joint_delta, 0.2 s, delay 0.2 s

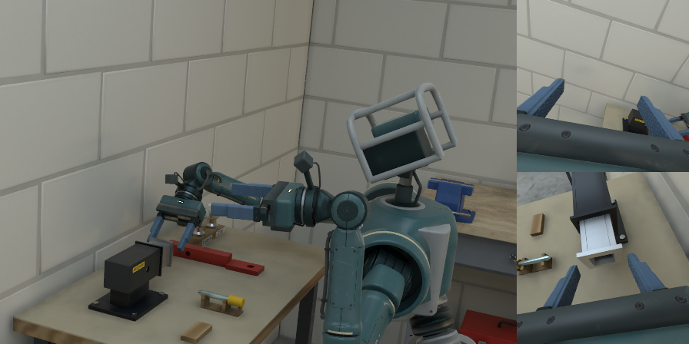R joints 77 24 -57 76 -83 72 -33, 575 -4 100, 13 74 -66, 98 -18 -1, 72. L joints 22 66 59 123 -99 89 14, 332 464 369, 100 -6 -7, -6 -100 5, 110. Torso joints 258. Base. Camera 73 1705 733, 16 -96 -24, -98 -19 9

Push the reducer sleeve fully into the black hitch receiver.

R499502501502502502499476 B500500500
